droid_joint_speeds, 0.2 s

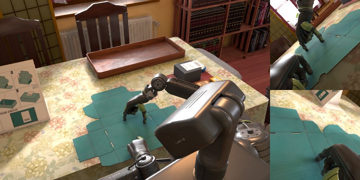R joints 66 41 -59 86 85 -66 1, 546 -132 769, -17 19 -97, 75 66 0, 56, tips 15 -2 124, 15 94 126, 6 44 74, -10 41 66, -21 39 60. L joints 55 18 -86 132 0 -97 73, 375 -48 746, 37 -10 -92, -86 34 -39, 29, tips 16 -16 107, 16 -77 107, 6 -44 74, -10 -40 66, -21 -39 59. Torso joints 229. Base. Camera -176 300 1544, 69 -43 -58, -55 -83 -5

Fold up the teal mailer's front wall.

[-0.02, -0.02, -0.01, -0.03, -0.01, 0.02, -0.02, 0.40, 0.000, 0.000, 0.000, 0.000, 0.000, 0.000, 0.000, 0.000, 0.000, 0.000, 0.000, 0.000, 0.000, 0.000, 0.000, 0.06, 0.06, 0.15, -0.28, 0.15, 0.33, -0.09, 0.70, 0.000, 0.000, 0.000, 0.000, 0.000, 0.000, 0.000, 0.000, 0.000, 0.000, 0.000, 0.000, 0.000, 0.000, 0.000, 0.000, 0.000, 0.000, 0.00]
